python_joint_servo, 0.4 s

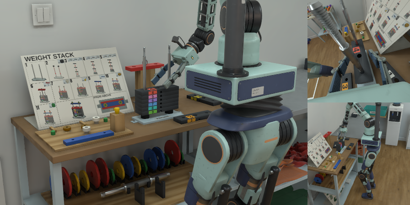R joints 26 48 -1 112 -127 -64 20, 425 20 140, 1 79 -61, 100 -1 -1, 75. Torso joints 430. Base. Camera -869 951 502, 79 -55 -27, -57 -82 0
arm.servo_j([0.459, 0.845, -0.019, 1.953, -2.211, -1.111, 0.343])
arm.gripper.move(0.075)
torso.move(0.430)
base.move(0.000, 0.000, 0.000)

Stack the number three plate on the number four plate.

arm.servo_j([0.461, 0.839, -0.022, 1.951, -2.217, -1.120, 0.349])
